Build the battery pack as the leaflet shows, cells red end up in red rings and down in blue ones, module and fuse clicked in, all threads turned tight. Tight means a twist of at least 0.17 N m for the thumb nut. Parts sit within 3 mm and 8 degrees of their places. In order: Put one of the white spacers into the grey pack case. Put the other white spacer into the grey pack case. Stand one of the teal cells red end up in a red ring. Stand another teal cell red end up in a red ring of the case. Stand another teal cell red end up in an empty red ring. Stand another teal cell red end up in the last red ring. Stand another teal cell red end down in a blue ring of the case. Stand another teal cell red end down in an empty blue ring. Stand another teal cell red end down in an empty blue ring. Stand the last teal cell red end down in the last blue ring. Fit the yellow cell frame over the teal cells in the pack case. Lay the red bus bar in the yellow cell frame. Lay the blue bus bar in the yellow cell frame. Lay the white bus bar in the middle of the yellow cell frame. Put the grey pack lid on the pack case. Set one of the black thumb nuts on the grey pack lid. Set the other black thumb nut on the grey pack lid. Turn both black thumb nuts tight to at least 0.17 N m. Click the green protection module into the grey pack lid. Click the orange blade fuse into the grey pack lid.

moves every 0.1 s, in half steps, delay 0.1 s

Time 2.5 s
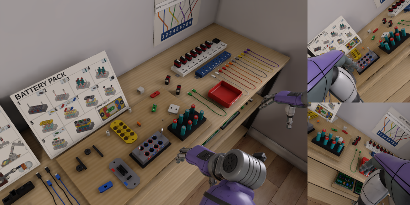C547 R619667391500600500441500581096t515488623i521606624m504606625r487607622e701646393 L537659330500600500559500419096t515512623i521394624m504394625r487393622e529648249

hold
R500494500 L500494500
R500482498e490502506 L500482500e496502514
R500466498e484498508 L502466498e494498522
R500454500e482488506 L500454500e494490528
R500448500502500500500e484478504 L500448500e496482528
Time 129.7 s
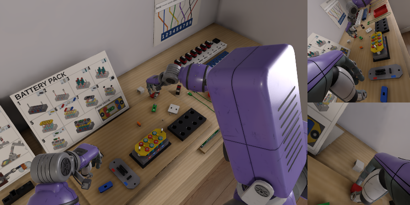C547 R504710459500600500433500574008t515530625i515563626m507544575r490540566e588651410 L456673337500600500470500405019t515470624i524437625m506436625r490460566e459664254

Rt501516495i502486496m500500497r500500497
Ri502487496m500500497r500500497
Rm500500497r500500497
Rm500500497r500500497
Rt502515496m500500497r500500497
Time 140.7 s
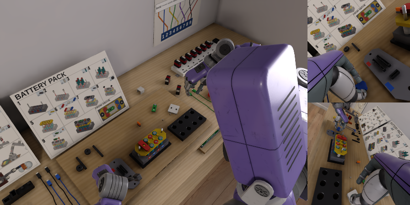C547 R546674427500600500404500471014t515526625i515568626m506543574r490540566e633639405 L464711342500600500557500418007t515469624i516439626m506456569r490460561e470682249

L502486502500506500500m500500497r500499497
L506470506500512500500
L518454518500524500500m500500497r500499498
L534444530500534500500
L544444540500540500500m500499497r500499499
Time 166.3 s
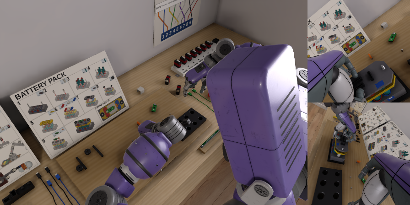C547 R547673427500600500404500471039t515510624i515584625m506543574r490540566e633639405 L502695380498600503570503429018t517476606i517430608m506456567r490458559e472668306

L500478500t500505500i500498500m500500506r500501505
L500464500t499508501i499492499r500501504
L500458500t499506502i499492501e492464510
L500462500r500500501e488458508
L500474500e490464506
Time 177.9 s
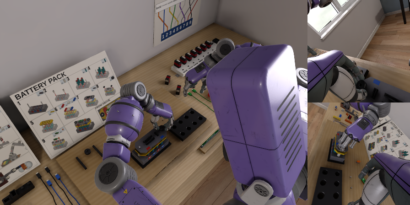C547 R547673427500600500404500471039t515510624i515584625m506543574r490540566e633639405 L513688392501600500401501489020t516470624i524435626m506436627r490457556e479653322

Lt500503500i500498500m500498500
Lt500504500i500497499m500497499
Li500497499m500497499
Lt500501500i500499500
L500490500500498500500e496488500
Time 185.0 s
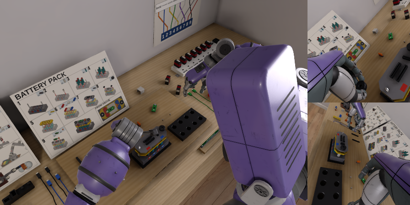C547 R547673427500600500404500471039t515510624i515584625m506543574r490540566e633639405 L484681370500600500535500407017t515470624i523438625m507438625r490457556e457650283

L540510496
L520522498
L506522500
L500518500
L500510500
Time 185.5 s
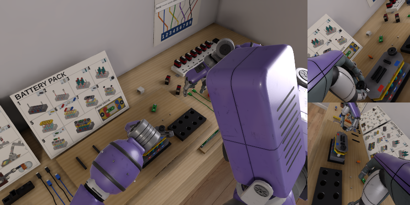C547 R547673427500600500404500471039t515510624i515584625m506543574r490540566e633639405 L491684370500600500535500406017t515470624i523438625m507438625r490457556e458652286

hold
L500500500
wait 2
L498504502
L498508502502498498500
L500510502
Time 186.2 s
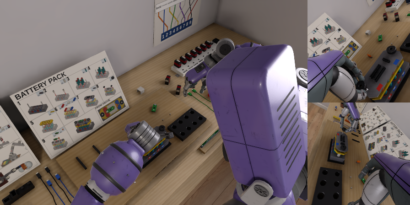C547 R547673427500600500404500471039t515510624i515584625m506543574r490540566e633639405 L491685370500600500535500406017t515470624i523438625m507438625r490457556e458653285

L500510500e500498498
L500510500
L500508500
L500508500
L500506500
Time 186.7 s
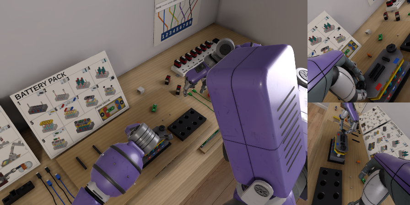C547 R547673427500600500404500471039t515510624i515584625m506543574r490540566e633639405 L491687370501600501536500407017t515470624i523438625m507438625r490457556e458653285

L500504500
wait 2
Rt500499500i501501500
Rt500495501i502507501m499501512
Rt500487501i505512501m499509532
Rt500482499i506517499m499538546
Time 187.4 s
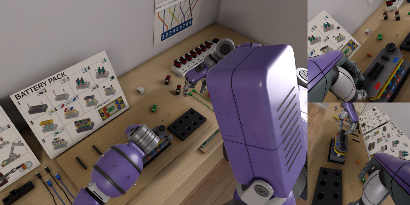C547 R547673427500600500404500471041t515508625i516586626m506543577r490540566e633639405 L491688370501600501536500407017t515470624i523438625m507438625r490457556e458654285

Rt500484498i506512499m501559536
Ri504509498m501545516
Rm501527502
hold
Rm500506500
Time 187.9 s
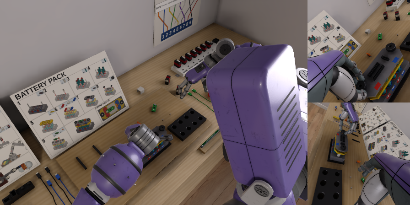C547 R547673427500600500404500471096t515488623i523603625m506601626r490540566e633639405 L491688370501600501536500407017t515470624i523438625m507438625r490457556e458654285

hold
hold
R492504492500496500500t500510501i500496500m500494500
R480506480500490500500t500515501i500491500m500489500
R462512462500482500500t500515501i501492500m500489500
R446516446500474500500t500512500i501495498m500489500 Lt503486496i499508498m499506498
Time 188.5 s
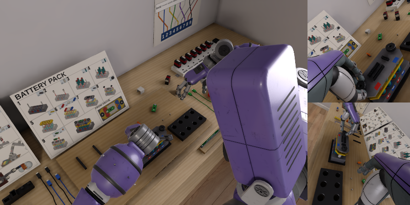C547 R544674424500600500406500467081t515500624i523594627m506598626r490540566e630639406 L491688370501600501536500407017t515470624i523438625m507438625r490457556e458654285

R436520436500468500500t500513500i500493499m500488500
R432522430500466500500t500513500i500490500m500488500
R430522428500466500500t500512500i500488500m500488500e436510518
R430522426500466500500t500510500i500489500m500488500e430508516
R436518434500468500500t500503500i500488500m500489500e430508512
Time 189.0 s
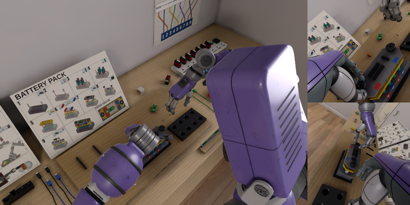C547 R529679408500600500418500443050t515517625i524582626m506581626r490540566e618642410 L491688370501600501536500407017t516470624i524438626m506438625r490457556e458654285

R442518440498472500500t500502500i500495500m500494500e434510508
R454516452498478500500t500499500i500498500m500499500e444506506
R466512464500482502500t500504499i500498499m500498499
R476506478500488502500t500501500i500497500m500498500
R484502486500494500500t500502500i500498500m500498500
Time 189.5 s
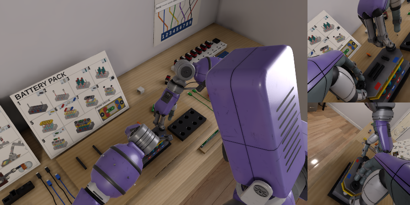C547 R516683394500600500433500426035t515522624i524572625m506572625r490540566e602644412 L491688370501600501536500407017t516470624i524438626m506438625r490457556e458654285

R492502492500498500500t500506499i500497499m500497499r500500499
Rt500501500i500499500m501500500r500500501
Rm500501500r500500501
hold
hold
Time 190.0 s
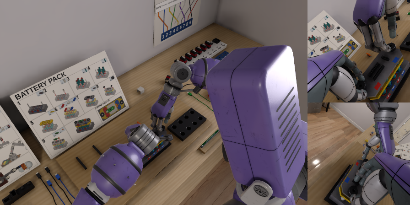C547 R513684392500600500435500424030t515525624i524569625m506570625r490540566e599644412 L491688370501600501536500407017t516470624i524438626m506438625r490457556e458654285

R500506502t500499500
R500512502
R500518502
R500518500500498500500t500502500i500497500m500498500
R500516500t500505500i500495500m500495500
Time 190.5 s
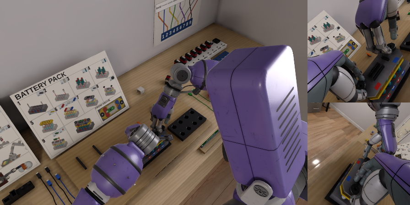C547 R513686392500600500435500424031t515524624i524569625m506570625r490540566e599645412 L491688370501600501536500407017t516470624i524438626m506438625r490457556e458654285

R500510500i500495500
R500506500t500504500i500495500m500495500
R500504500t500504500i500499500m500495500 Lt501487497m500505498
Rt500504500m500498500
Rt500502499i499497499
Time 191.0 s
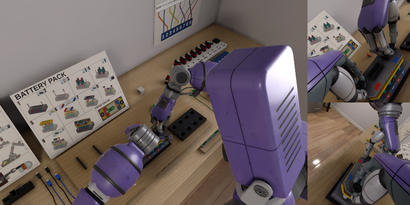C547 R513688392500600500436500423019t515530624i524564626m506564626r490540566e599646412 L491688370501600501536500407017t515470624i524438626m506438625r490457556e458654285

Rt501509497i499492498m500495498r500500498
Rt501516495i499489497m500491496r500500497
R500502502500502500500t502519494i498488497m500490496r500500497 L500502500500504500500t502484495i499509497m500506497
R500500502500512500500m500490496r500500497 L500502500500514502500t503480493i498511496m500508496
R500500500500526500500i498488496r500500497 L500500498498530502500
R502500500500544500500t502519494r500500497 L502500498498554500500t502479493i498513496m500509497
R502502500500562500500r500500497 L500502498498576500500
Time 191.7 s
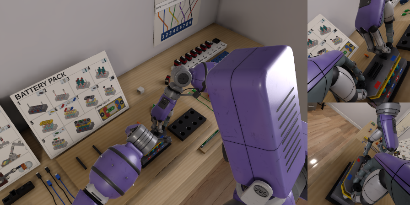C547 R513688392500600500429500429017t515531624i524563626m506563625r490541562e601646412 L491688370500600500526500404016t516469624i524437625m506438624r490457556e457654283

R502500500500574500500 L500502498500592500500
R500500500500582500500r500501497e536478498 L500502498500600500500
R500502500500582500500 L498502500500600498500
R500500500500584500500 L498502500500604498500
R500500500500582500500r500501499 L498502500500602500500
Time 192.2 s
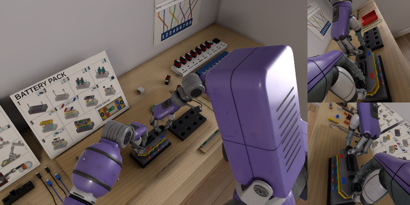C547 R514689392500600500400500494016t514531624i525562625m506563625r490541557e610642412 L491688370500600500442500418016t516468624i525437626m506438625r490457556e457654283

R500502500500582500500 L498502500500602500500
R500502500500584500500 L498502500498604500500e530490582
R500500500500584500500 L498502500498604500500
R500500500502578500500 L498502500500596502500t502481494i497514495m499511495
R498500500502570500500t503515495i498492497m499493497r500501499 L498502498500586502500t501486496i497511497m500508497
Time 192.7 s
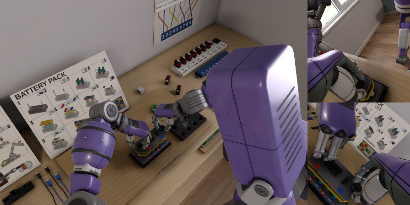C547 R514688392500600499422500562016t515531624i525562625m507563625r490542556e599643412 L491688370501600500400501496016t516468624i525438626m506438625r490457556e465652304

R498500500500554500500t501505499i499497499m500498499r500501500 L498502498500566502500t500495499i499504499m500503499e528470554
R500500500500536500500t500499500i500501500m500501500r500499500 L498502500500544502500t501500500i501499500m501499500
R500500500500504498500i500502500m500502500r500499501 L496502500500508502500t501501500i501498500m500498500e500482506
R500502500500474498500t500499500i500502500m500502500e524492502 L498502500500474502500t501501500i500498500m500498500e484498478
R500502500500444500500t500498500i500502500m500503500 L498502498500440502500t500502500i500498500m500498500
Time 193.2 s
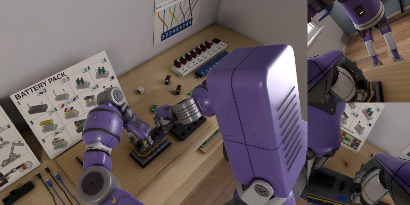C547 R513689392500600500443500582020t515529624i524564625m506564625r490542557e593644412 L491688370500600500406500533020t515470624i525435626m506435626r490457556e468648309

R500500500500420500500t500498500i500503500m500503500 L500502498500414500500t500503500i500496500m500497500
R500500500500404500500t500498500 L500500500500398500500
R502500502498394500500i500502500r500499503e572492496 L500498500502388500500m500498500
R502498502498398502500r500499505 L502498498502392498500i500499500m500499500r500501501
R500496502498404504500r500499506 L504498498502398498500t500501500i499500500m500501500r500502505
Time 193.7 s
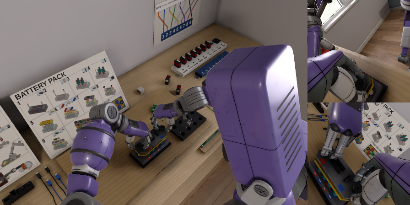C547 R514689392502600500402502519026t515526624i524568625m506567625r490541559e609642412 L490689370498600499411498455027t515473624i525431626m506431626r490457556e458651288

R498500502498402502500i499500500r500499505 L504498500502396498500r500501505
R498500502498402502500r500499504 L504498500504396498500r500501505
R498498502498402502500 L504498500504398498500r500501505e498514474
R498498502500398502500 L504498500502396500500r500501505e504528500
R498500502500396500500 L502498502502392500500
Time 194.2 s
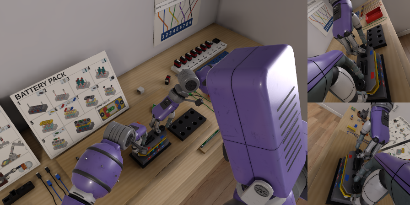C547 R514688392500600500422500437026t515526624i524568625m506568625r490540565e602645412 L491689369500600499482499402027t515474624i524431626m506432626r490460564e456652279

R498502500500392500500e406506496 L502500504502388500500
R498500500500394500500t500505500i500495500m500496500 L502500502502388500500t500495500i499508500m500506500
R498500500500400500500 L504500502500394500500
R498500500502416498500t500505500i500495500m500496500 L502498502500410502500t500495500i500508499m500506499e530496580
R498500502502436498500t500502500i500501500m500501500 L502500502498434502500t500501500i500503499m500506500e522474562
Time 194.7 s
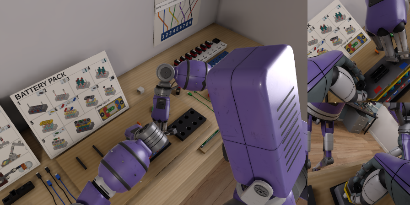C547 R513689392499600499501499400020t515530624i524565626m506565625r490540566e579646409 L491689370501600501570500428020t515472625i524437626m506437626r490460566e462655296

R500500502502468498500t501507498i499496499m500498499 L502500500498466502500t501492498i499506498m500504498e506458532
R500500500502504500500t501514495i499491497m500493497r500500497 L502500498498504500500t503483495i498508498m500506497r500500497e492466496
R502500500502538500500t502520493i498487496m500490496 L502500498500540500500t503479494i498510497m500508496e482480466
R502500500502568500500r500500497 L502500498500570500500r500500497
R502500500500588500500m499490497r500500497e582500518 L500500498500592500500t502482494r500500497
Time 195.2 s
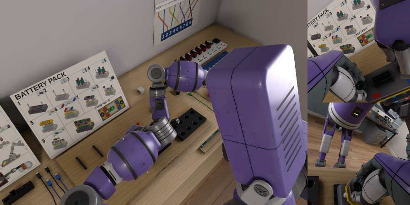C547 R513689392500600500511500401017t515532624i524564625m506564625r490540563e578646409 L491689370500600500576500435017t515470624i524439626m506439625r490460564e461648297

R502500500500600500500 L500500498500604500500t502480493i498512496m499509496e476508418
R502500500500606500500r500500497 L500500498500610498500t502479493m499510496r500500497
R502500500500604502500 L498500498500610498500i498513495m499510495r500499497
R500500500500598502500m500491496r500501497 L498500498500604498500t501480493
R500500500500598502500 L498500498500602498500r500499498
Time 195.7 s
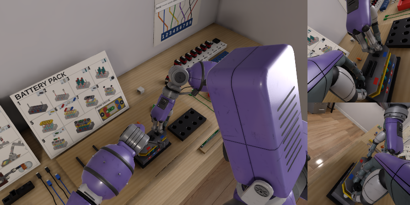C547 R514689392501600501426501433016t515532624i523564625m505563625r490540559e604645412 L491689370499600499488499401016t516469624i525438626m505438625r490459559e456648279

R500500500500596502500e544480496 L498500498500600498500
R502500500500594502500r500501499 L498500500500600498500r500499498
R500500498500594502500e506514498 L498500500500600500500
R500500498500598500500 L498500500500604500500
R500500500500604500500r500501499 L496498500498608500500
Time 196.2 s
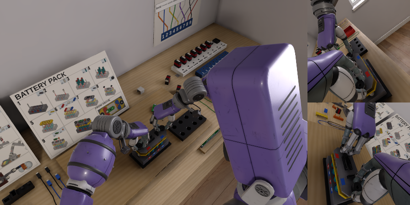C547 R514689392500600500401500512016t515532624i523563625m506563625r490542557e609645412 L491689370499600500415500447016t516469624i525438626m505438625r490458556e459651290

R498500500500604500500 L498498500498608500500e538480594
R498500500500600502500t501518494m500492497 L498498500500604500500t501482494r500499500
R498498500502578500500t500509498i499495499m500496499 L498498500500582500500t501491497i499506498m500505498
R500498500502558500500t500500499i500501500m500500501r500499501 L498498500498562500500t501500500i500499500m500501500r500501500
R500500500500534500500t500499500m500501500e468494498 L498498500498534502500t501501500m500499500r500501500
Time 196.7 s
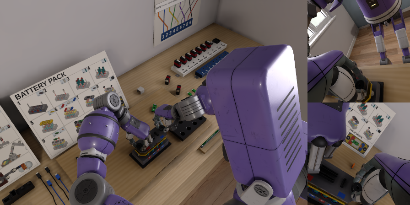C547 R513689392500600500440500580017t515531624i523564625m506563625r490543556e592647411 L491689370501600501404501529017t515469624i525438626m505437625r490457556e468648310

Rt501499500i500502500m500502500 Lt500501500i500498500m500499500
Rt501499500i500502500m500502499 L500500498500504502500t500502500i500498500m500498499
Rt501498500i500503500m500503500 Lt500503500i500497500m500497500
Rm500501500 L500500500500500500500t500503500i500497500m500497500
Rt500498500i500501500m500501500r500500502 Lm500498500
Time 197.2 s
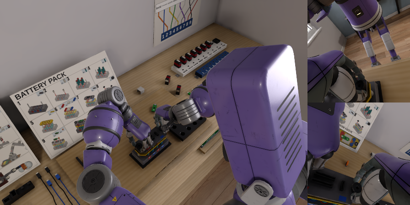C547 R513689392500600500449500586024t515528624i524567625m506566625r490542557e590646411 L490689370500600500408500540024t515472624i525433626m505433626r490458556e469647312

R500500500500490500500m500501500r500499505 L502500500500490500500i500498500r500501502
R500500500500476500500r500499505 L504500500500474500500i499499499m501500499r500501505e484498478
R502500500500452500500t500499500r500499506 L504500500500450500500m501500500r500502507
R502500500500428500500 L502500500500424500500t500501500i499501500r500501506
R502500500500410500500r500500503 L500502498500406500500r500500505
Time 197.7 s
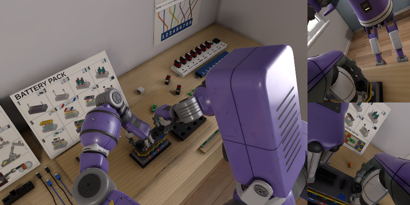C547 R513689392500600500430500571026t515526624i524568625m506567625r490540564e599646412 L491689370499600500401500516027t515473624i524431625m506432625r490460562e464648304

R502500502500398500500 L498500498502392500500r500500503e454504400
R502498502498396500500r500500501 L500500498502390498500
R500498502498400502500 L502498498502394498500
R498498502498402502500 L502500498502396498500
R498500504498402502500 L502500500502398500500
